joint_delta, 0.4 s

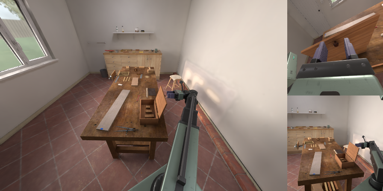R joints 55 107 107 86 -111 103, 503 -355 220, 56 82 -6, 79 -56 -25, 49. Torso joints 620. Base. Camera 32 128 659, 72 -39 -57, -47 -88 0

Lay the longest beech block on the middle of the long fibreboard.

R500500500501500500500 T515
